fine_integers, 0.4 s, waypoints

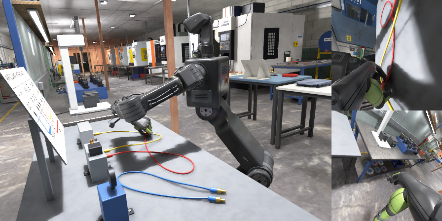R 288 -422 255, 0 0 -100, 100 0 0, 96, tips 15 -12 123, 21 106 124, 4 106 125, -13 107 122, -28 104 102. L 291 235 4, -8 -50 -86, 99 -14 -1, 0, tips 18 -36 105, 19 -55 106, 7 -44 64, -10 -41 57, -22 -41 51. Base. Camera -306 1155 420, 45 -86 -25, -89 -44 -7
28808,-42223,25480,-22192,-22202,-3,9600,1499,-1202,12307,2109,10568,12423,398,10622,12529,-1252,10671,12162,-2813,10437,10222,29101,23481,423,20665,17996,-5754,0,1800,-3618,10546,1900,-5483,10640,661,-4367,6373,-989,-4128,5696,-2169,-4107,5124,0,0,0

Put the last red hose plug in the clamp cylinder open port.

28815,-42218,25488,-22189,-22198,10,9600,1493,-1192,12310,2113,10562,12425,394,10616,12531,-1256,10666,12164,-2816,10434,10224,32291,22010,3072,18411,19761,-5133,0,1900,-4518,10046,2100,-4583,10240,659,-4448,6293,-987,-4271,5565,-2152,-4164,5094,1,1,0
